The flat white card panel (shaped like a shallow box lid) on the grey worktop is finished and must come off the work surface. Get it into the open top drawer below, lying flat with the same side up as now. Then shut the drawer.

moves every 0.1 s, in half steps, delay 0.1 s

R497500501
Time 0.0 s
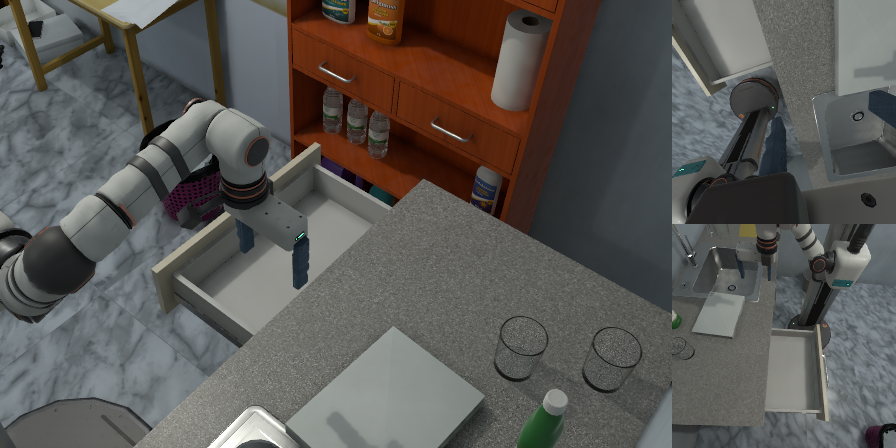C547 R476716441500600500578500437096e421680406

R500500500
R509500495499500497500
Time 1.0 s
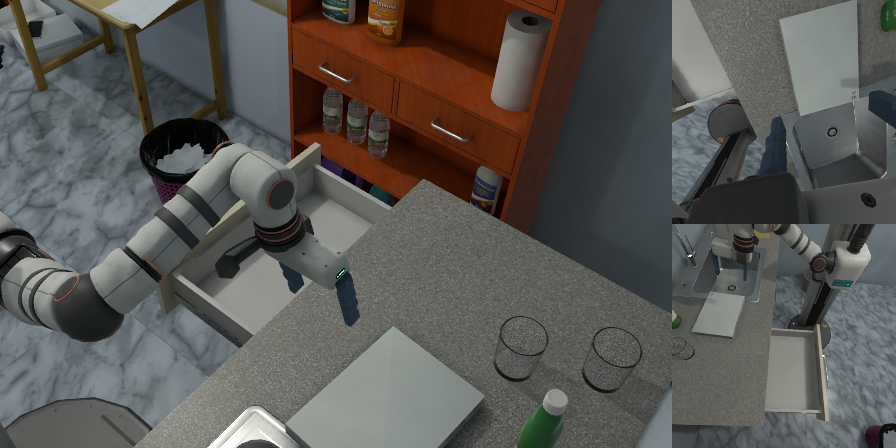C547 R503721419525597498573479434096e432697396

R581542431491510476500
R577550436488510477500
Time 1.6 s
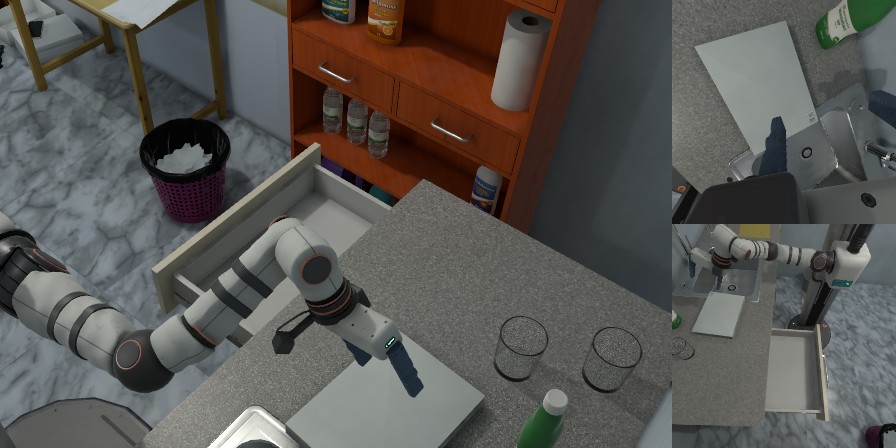C547 R525738402543589482559458431096e445727398

R536560494477510492500e528578545
R526554505476508494500e524572554
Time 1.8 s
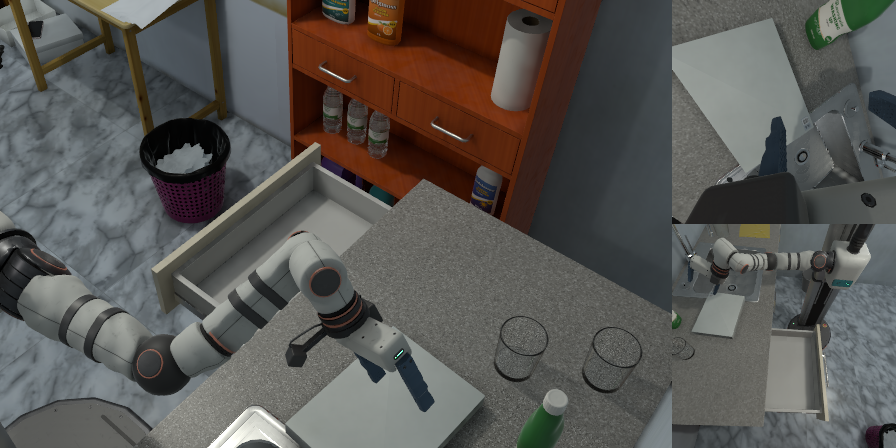C547 R529745401545585474555451433096e448735403

R516548518478506495500e520562559
R510540526477506497500e514558561
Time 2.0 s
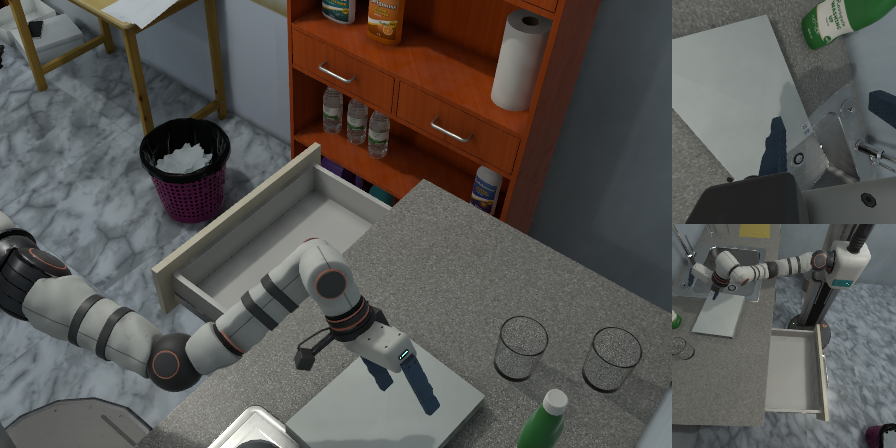C547 R531750403546582466552444436096e450742409

R505530528479504497500
R501522531483502499500
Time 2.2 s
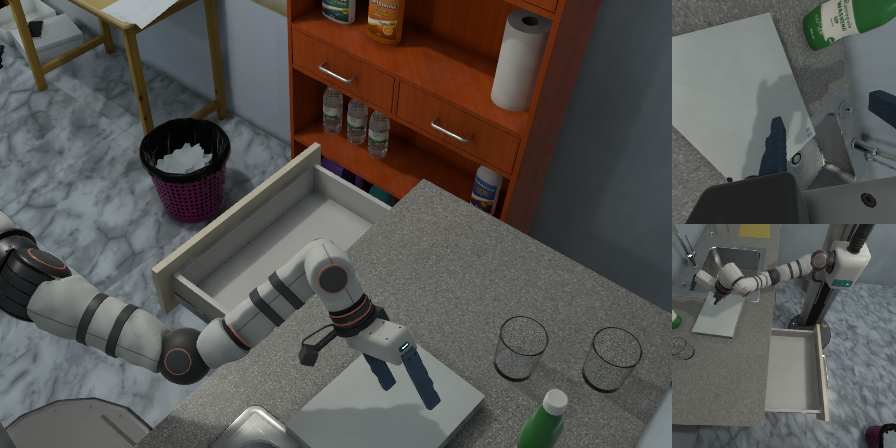C547 R532754407546578457551438440096e451747416

R498516530485502500500
R497510527487502499500
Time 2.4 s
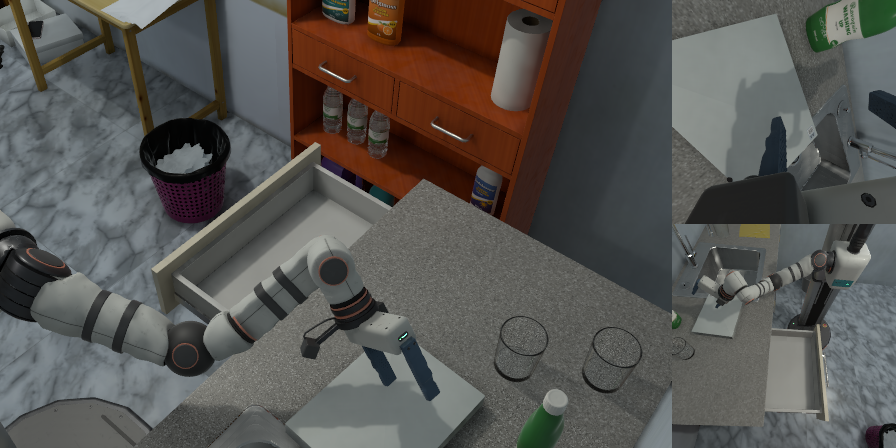C547 R532756410545576453550435443096e452750421

R496504520490500498500
R497500512494500499500
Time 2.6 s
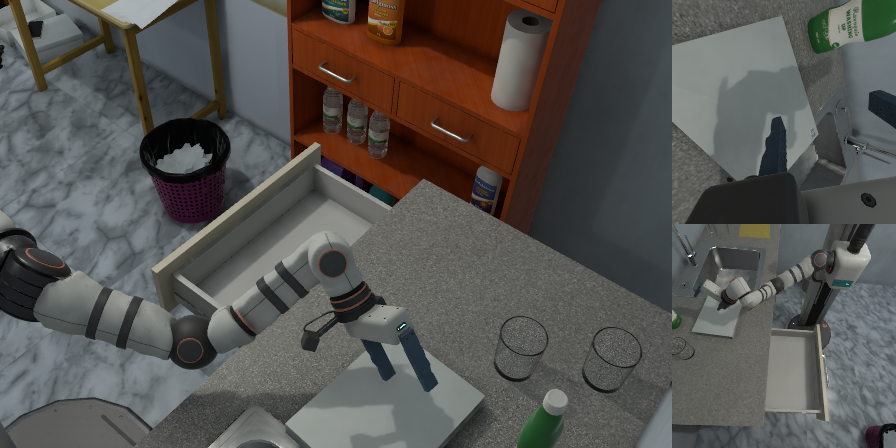C547 R532756412546573450549432446096e452752424

R496500505
hold
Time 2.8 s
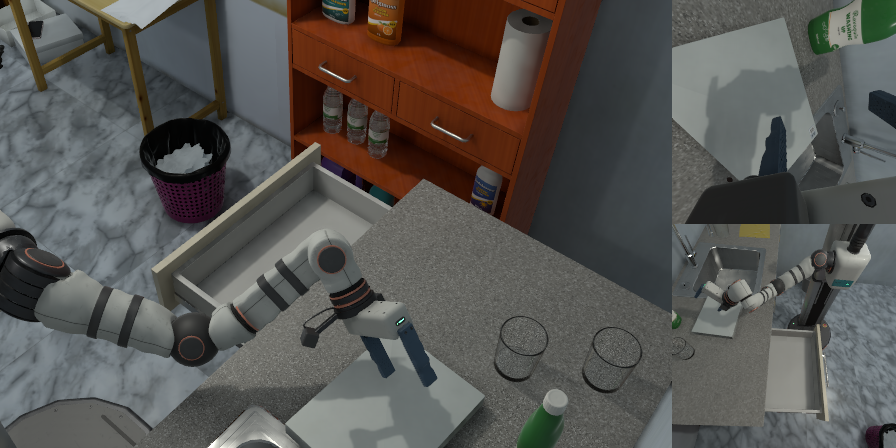C547 R532756412546573450550432446096e452752426

hold
hold
hold
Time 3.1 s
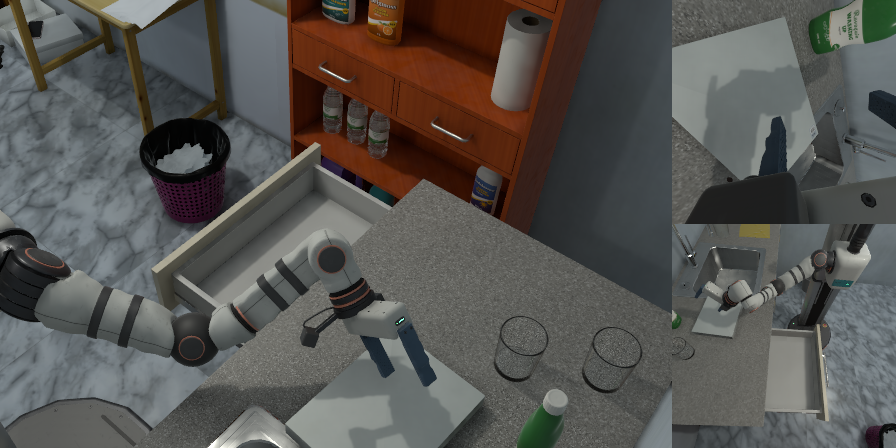C547 R532756412546574450550432446096e452753425

hold
R496496500
hold
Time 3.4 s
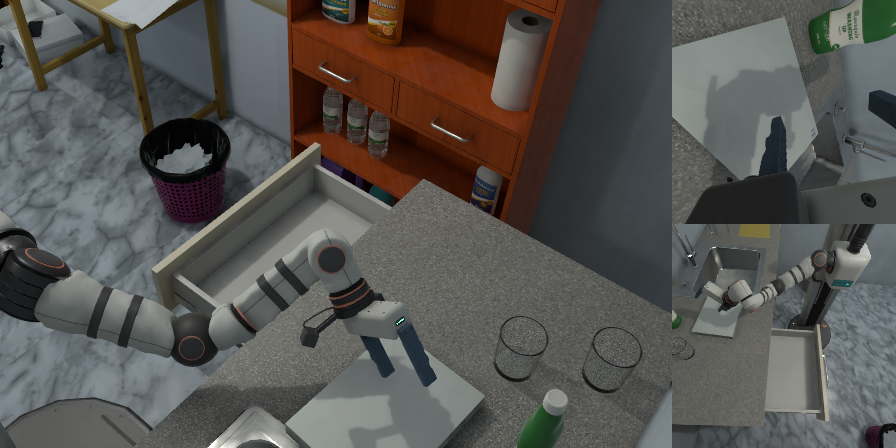C547 R532756412546574450550432446096e452752425

hold
R496516500
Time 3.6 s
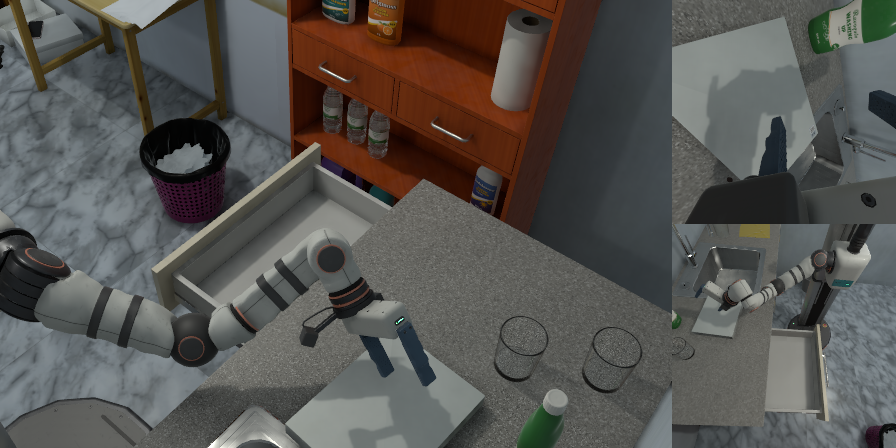C547 R532757412546573450549432446096e452752425

R496534500
R496542500
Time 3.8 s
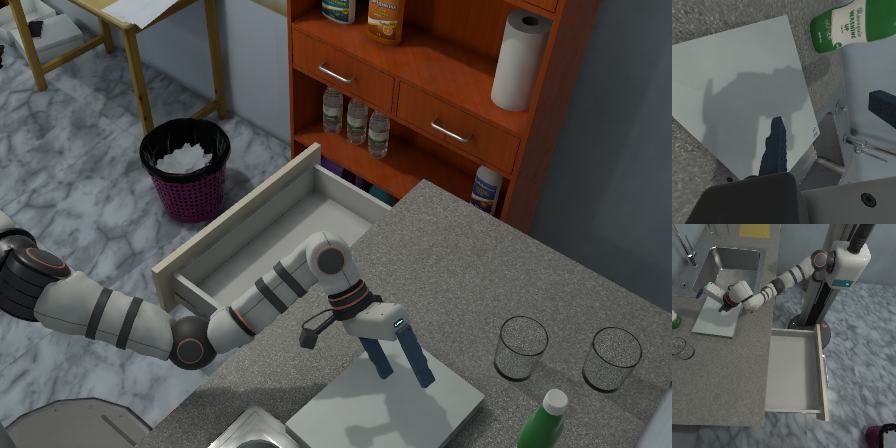C547 R532760412546573450549432446096e451754423

R497540501
R497536501
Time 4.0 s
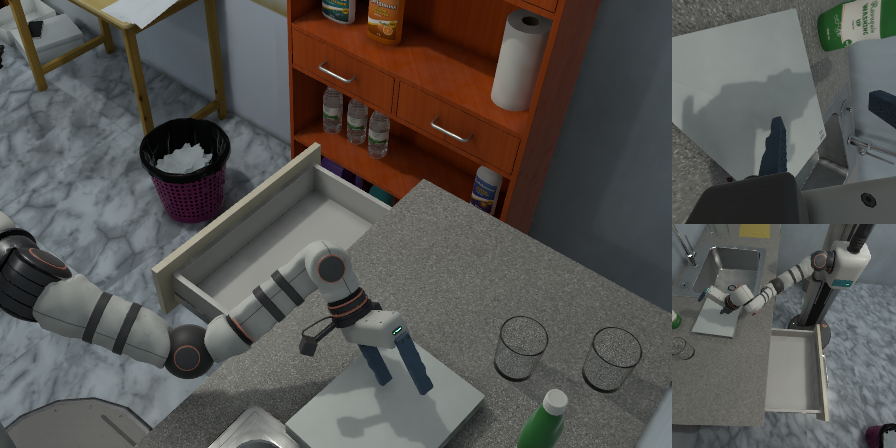C547 R532765412546573450549432446096e450756420

R496528500
R496520500
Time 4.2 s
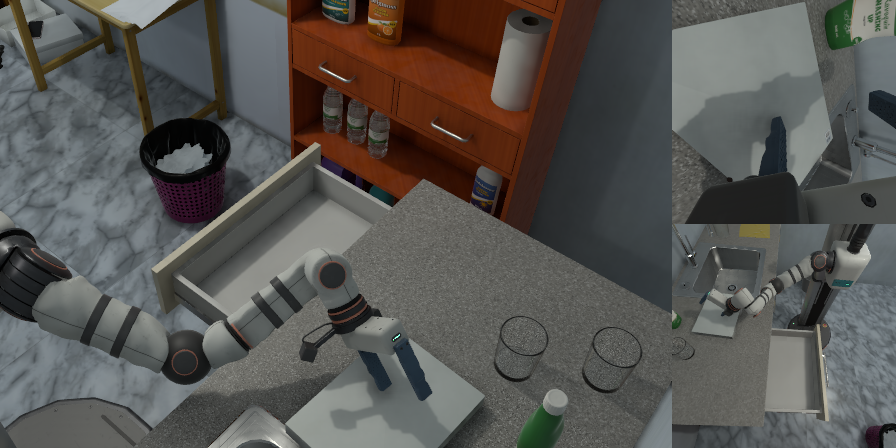C547 R532768412546573450549432446096e449757418

R497514501
R497506501
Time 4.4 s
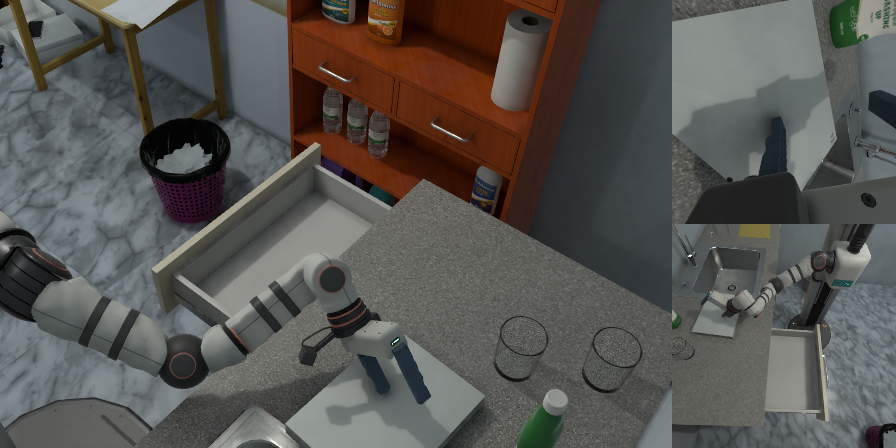C547 R531770412546573450549432446096e448757418

hold
hold
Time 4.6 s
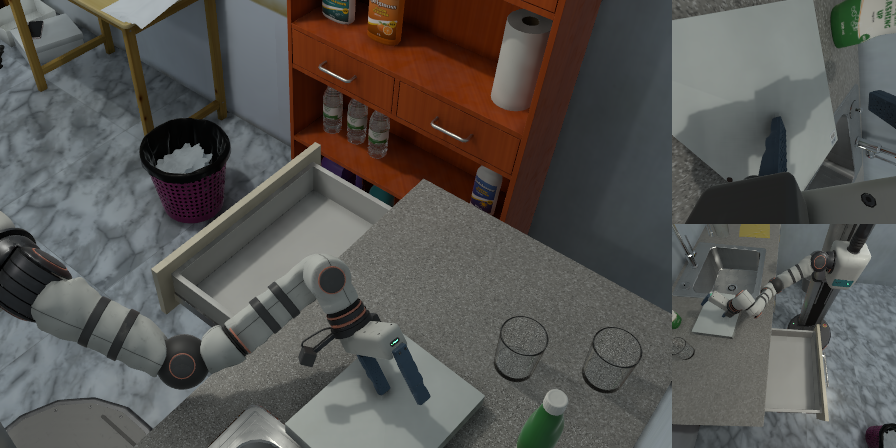C547 R531770412546573450549432446096e448757418

R498502499
R498504499
R497508501
R495508511
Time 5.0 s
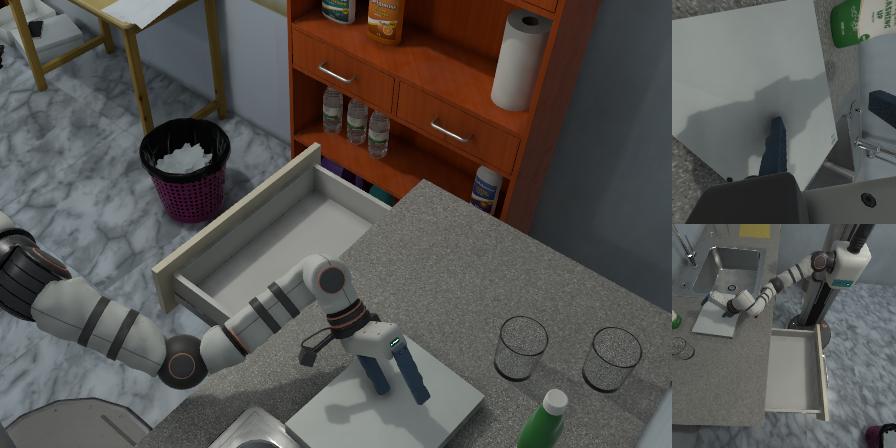C547 R531770412546573450549432446096e448757417

R491510525
R490510537
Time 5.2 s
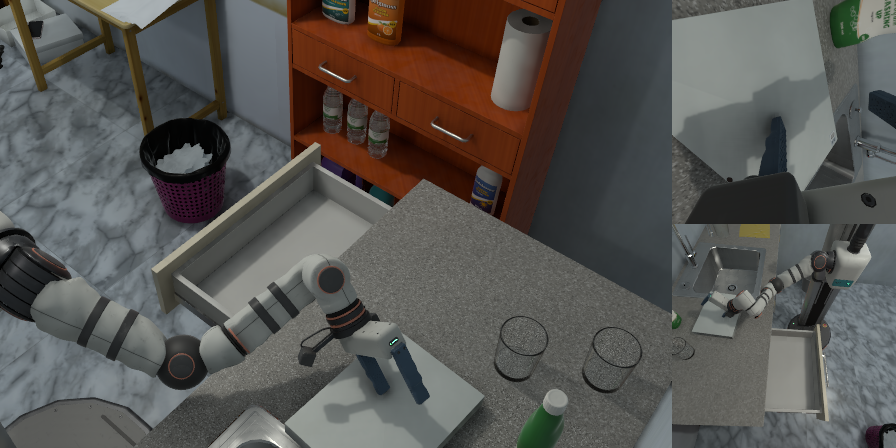C547 R530770414546573449549431446096e448758419

R490510542
R487512549
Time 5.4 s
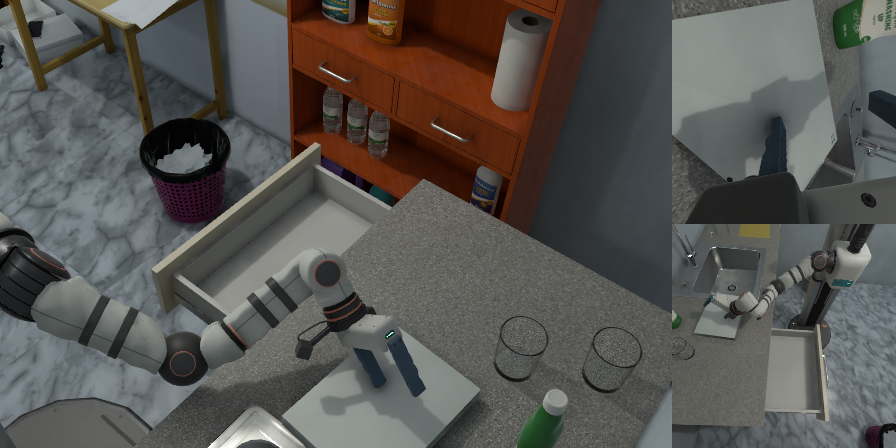C547 R529770418546573449549431446096e448760423

R486512555
R485512559
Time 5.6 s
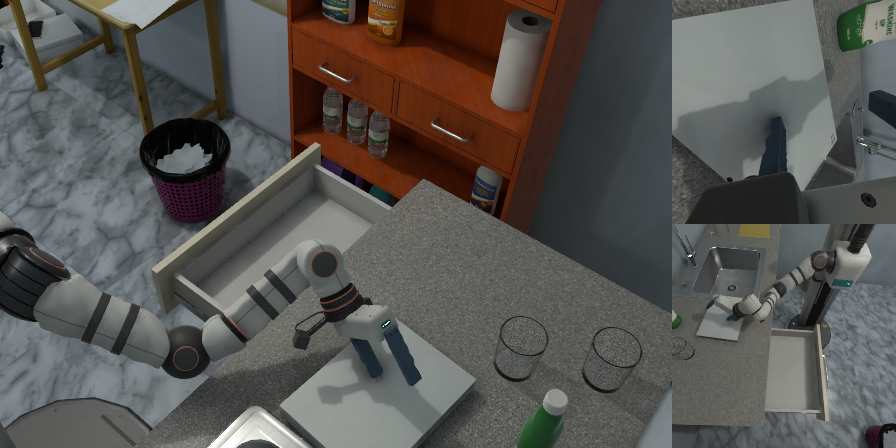C547 R528770423546573449549431446096e448762429

R486512562
R484510561
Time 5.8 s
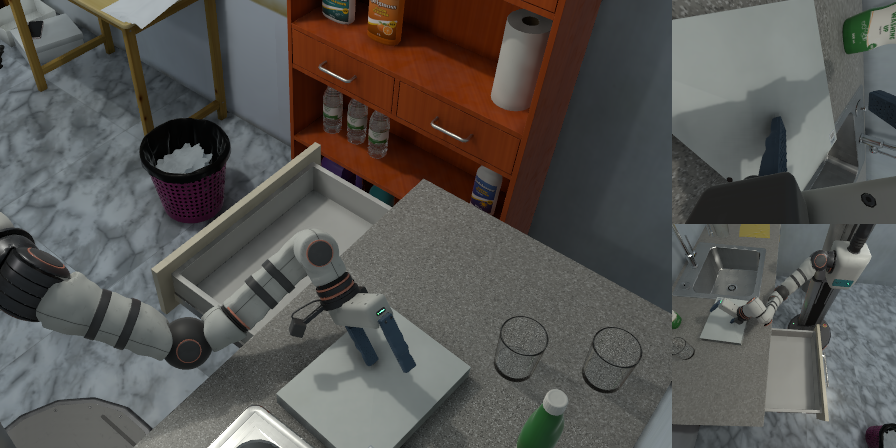C547 R526770431546573449549431446096e448764435

R484512561
R484512561
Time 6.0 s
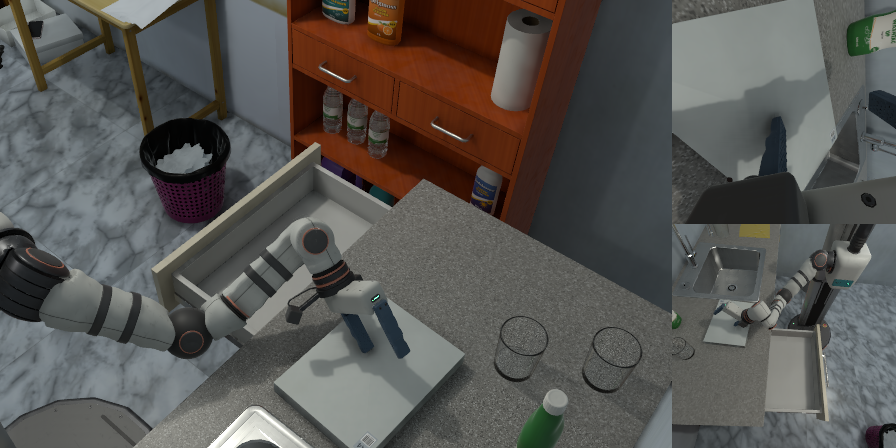C547 R524770437547572449549431446096e447765440

R484512561
R486512562
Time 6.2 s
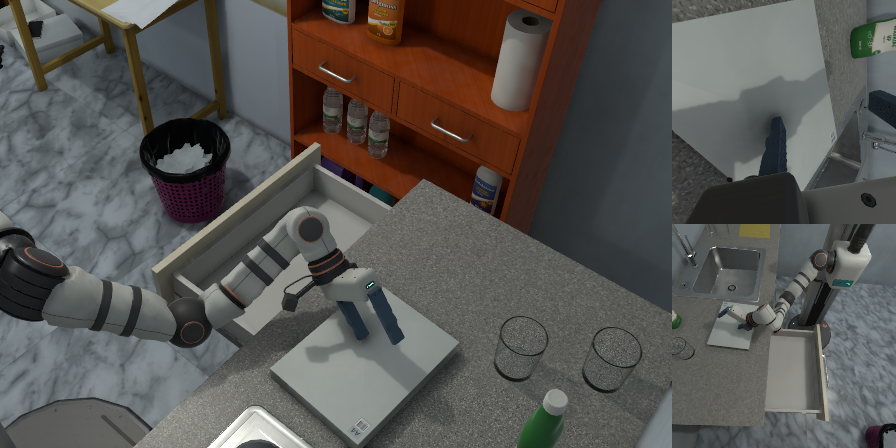C547 R522770444547572449549431446096e445765446

R487512560
R485512559
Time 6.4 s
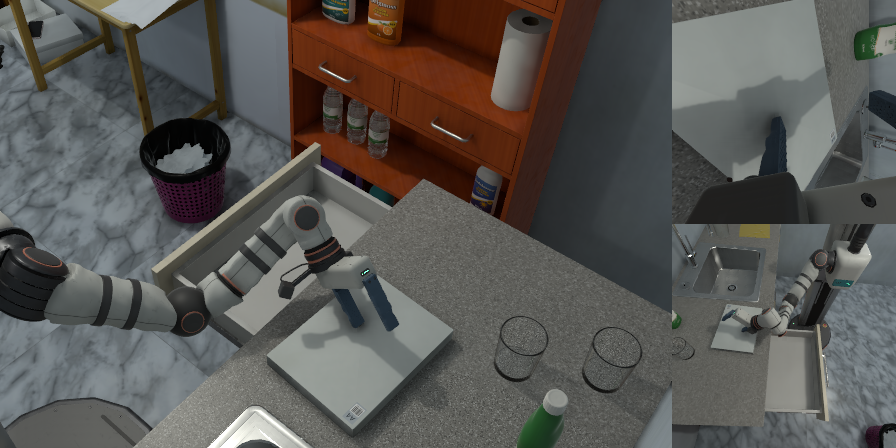C547 R520770450546572449548431446096e444765452

R484512561
R484512561
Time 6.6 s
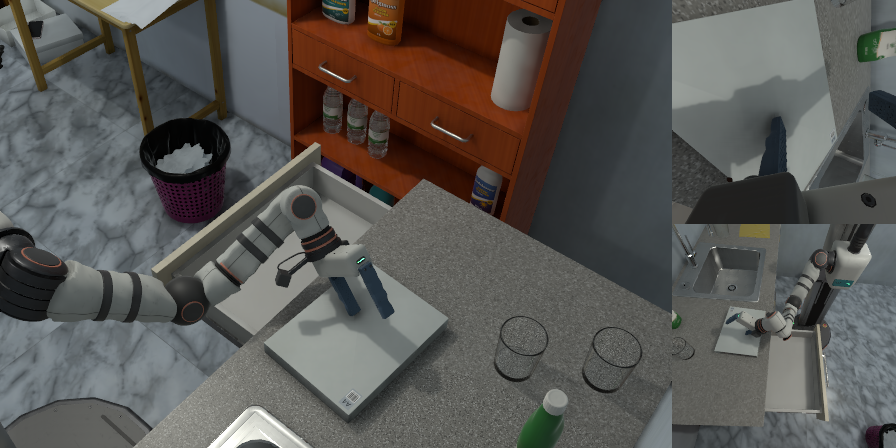C547 R519770457546573449549431446096e443764457

R484512561
R484512561
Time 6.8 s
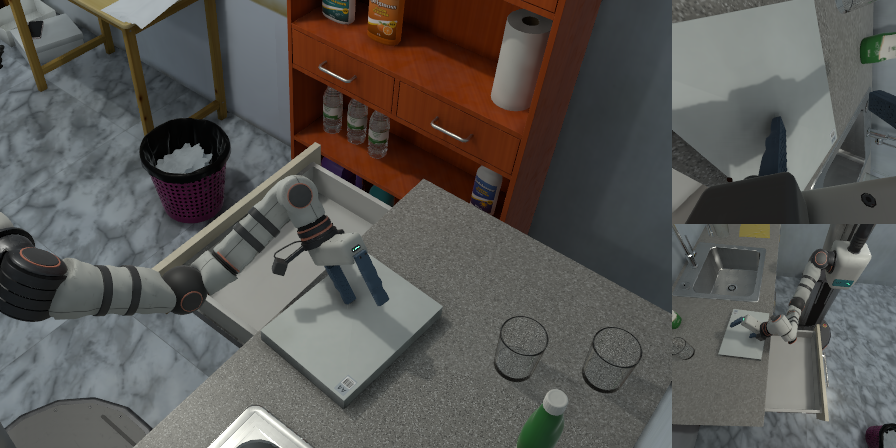C547 R517770461546573449548431446096e441763462

R485512559
R486512555
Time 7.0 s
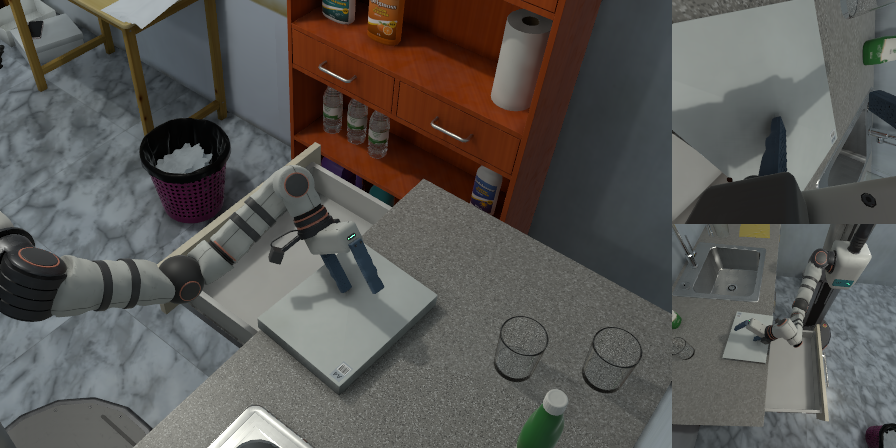C547 R515770468546573449549431446096e439761467

R487512549
R488512541
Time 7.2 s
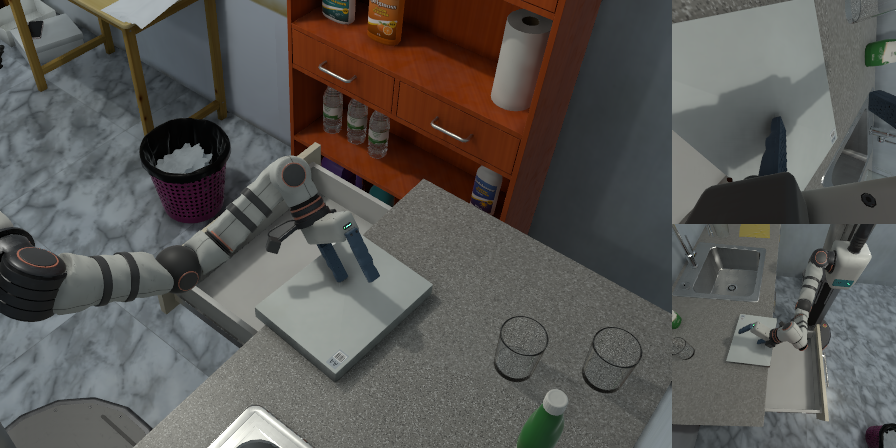C547 R514770475546573449548431446096e438759470

R492512533
R496512518
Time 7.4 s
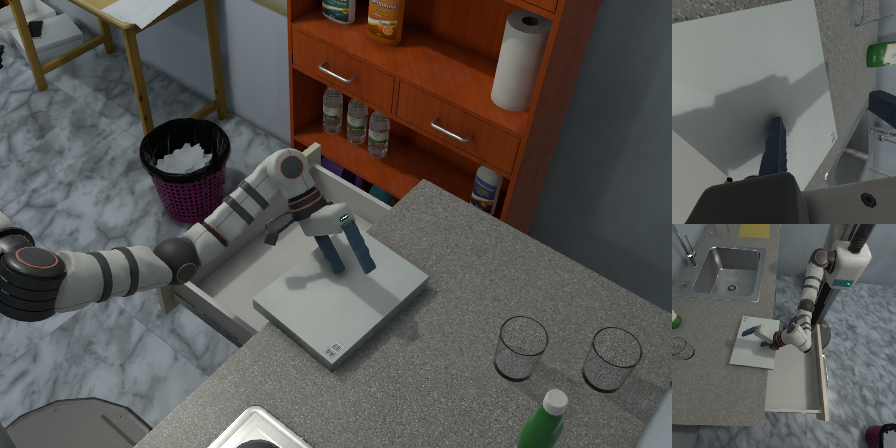C547 R513770478546573449549431446096e437758473

hold
R498512504
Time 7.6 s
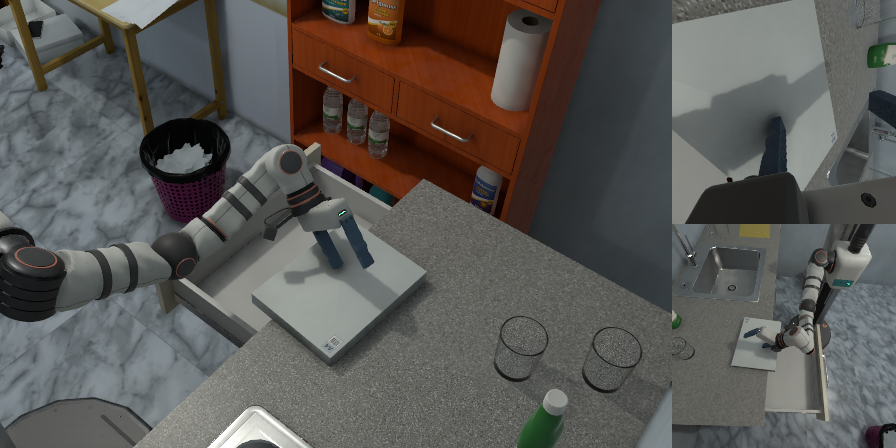C547 R512770479546573449548431446096e437758473

hold
R498508504
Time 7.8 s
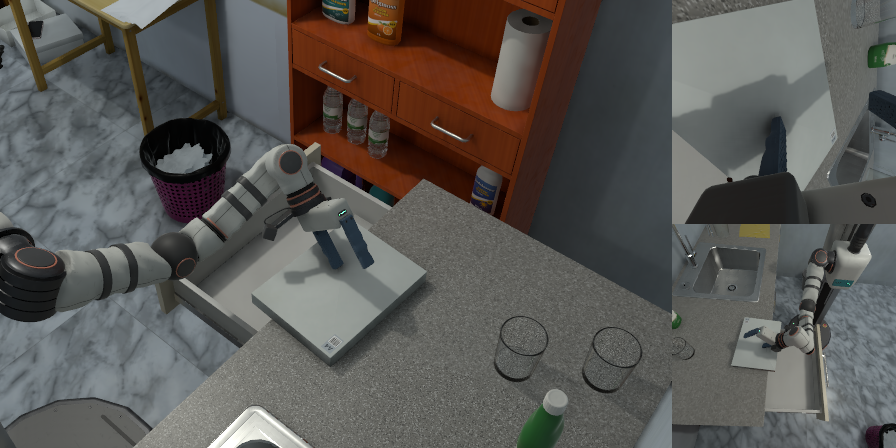C547 R512770479546573449548431446096e437758473

R491492509497498501500
R480474520493498497500
